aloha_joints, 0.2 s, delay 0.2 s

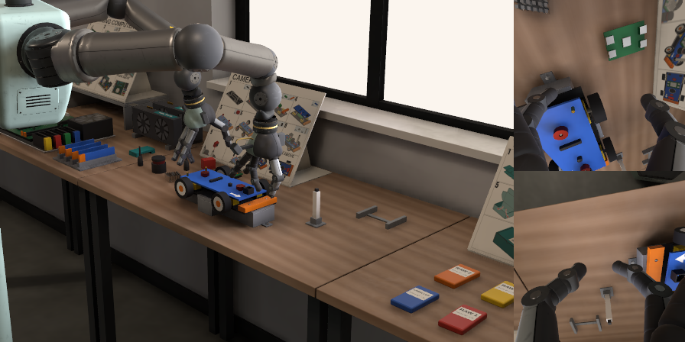R joints 106 53 -119 97 -73 7 32, 531 -355 929, 0 0 -100, -18 98 0, 32, tips 0 -25 145, 23 103 129, 0 24 147, -23 103 129. L joints 99 19 -116 97 -62 -9 -15, 580 73 899, 27 -1 -96, 96 -4 27, 105, tips 0 62 145, 23 -102 129, 0 -60 147, -23 -103 129. Torso joints 758. Base. Camera -363 -1998 1623, 44 83 -33, 88 -47 0
[1.726, 0.332, -2.022, 1.689, -1.080, -0.164, -0.267, 0.83, 0.000, 0.062, 0.145, 0.023, -0.102, 0.129, 0.000, -0.060, 0.147, -0.023, -0.103, 0.129, 1.842, 0.931, -2.074, 1.692, -1.268, 0.127, 0.558, 0.25, 0.000, -0.025, 0.145, 0.023, 0.103, 0.129, 0.000, 0.024, 0.147, -0.023, 0.103, 0.129, 0.758, 0.000, 0.000, 0.000]

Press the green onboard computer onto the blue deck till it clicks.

[1.627, 0.282, -1.989, 1.258, -1.146, 0.091, -0.186, 0.84, 0.000, 0.063, 0.145, 0.023, -0.102, 0.129, 0.000, -0.060, 0.147, -0.023, -0.103, 0.129, 1.842, 0.932, -2.074, 1.693, -1.268, 0.127, 0.558, 0.25, 0.000, -0.026, 0.145, 0.023, 0.103, 0.129, 0.000, 0.024, 0.147, -0.023, 0.103, 0.129, 0.758, 0.000, 0.000, 0.000]
